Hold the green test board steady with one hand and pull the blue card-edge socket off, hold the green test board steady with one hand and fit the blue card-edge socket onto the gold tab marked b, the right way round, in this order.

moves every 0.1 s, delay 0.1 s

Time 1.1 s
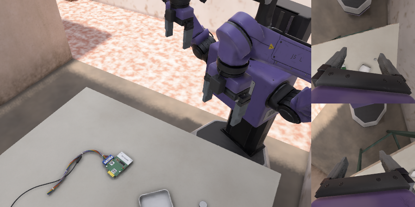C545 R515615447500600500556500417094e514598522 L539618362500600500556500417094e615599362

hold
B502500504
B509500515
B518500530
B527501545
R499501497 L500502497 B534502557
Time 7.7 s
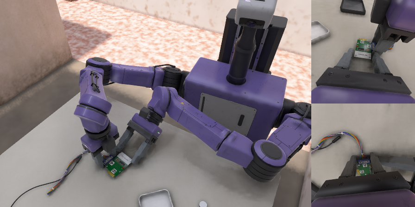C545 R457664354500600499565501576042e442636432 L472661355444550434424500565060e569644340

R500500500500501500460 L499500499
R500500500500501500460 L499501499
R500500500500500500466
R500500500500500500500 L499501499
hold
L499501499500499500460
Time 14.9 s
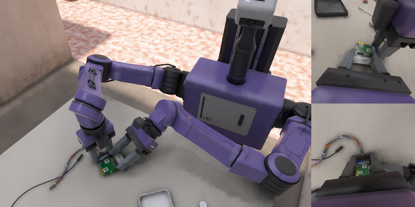C545 R453664358500600500577500564042e441636437 L465661351426550456449500586050e576649333

R500500500500500500460
R500500500500500500490
R500500500500500500490
R500500500500500500490
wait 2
R500500502500501500500
R499500503500502500500
R498500505500505500500
R498500506500507501500 L501500499500499500500
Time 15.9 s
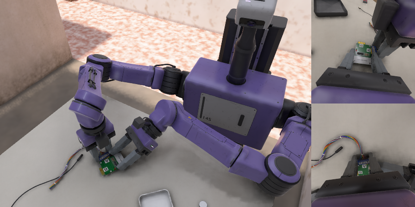C545 R453664358501600499578500562035e441636437 L465661351425550456450500586050e577649332

R497500506501508501500 L501500498
R497500507501508501500
R496500507
R495500508501504501500
R494500509
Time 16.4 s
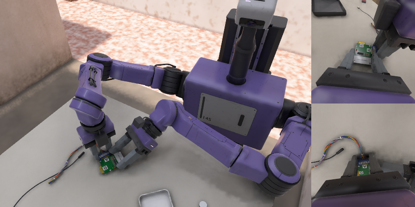C545 R452664361500600500584500555035e441636439 L465661351426550456449500586050e577649332

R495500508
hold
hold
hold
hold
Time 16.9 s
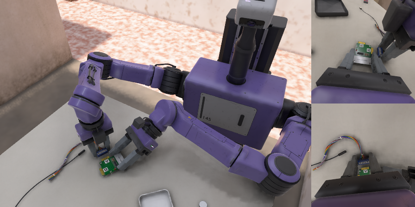C545 R451664363500600500584500555035e441636441 L465661351426550455448500586050e576649333

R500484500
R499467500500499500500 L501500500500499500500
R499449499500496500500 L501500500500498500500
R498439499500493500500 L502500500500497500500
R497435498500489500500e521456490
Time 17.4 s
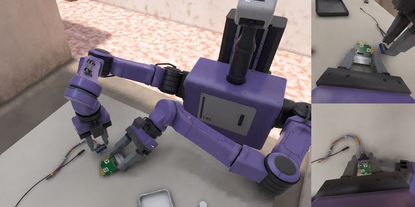C545 R451651362500600500582500557028e444629439 L465661351426550454447500585050e576648333

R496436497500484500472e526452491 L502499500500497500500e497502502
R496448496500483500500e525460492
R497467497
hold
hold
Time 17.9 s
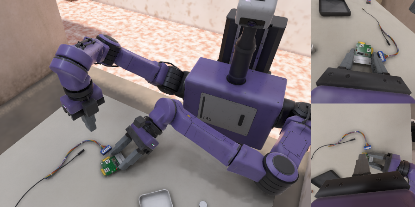C545 R449633361500600500571500571000e451615436 L466661351428550452445500583050e575649333

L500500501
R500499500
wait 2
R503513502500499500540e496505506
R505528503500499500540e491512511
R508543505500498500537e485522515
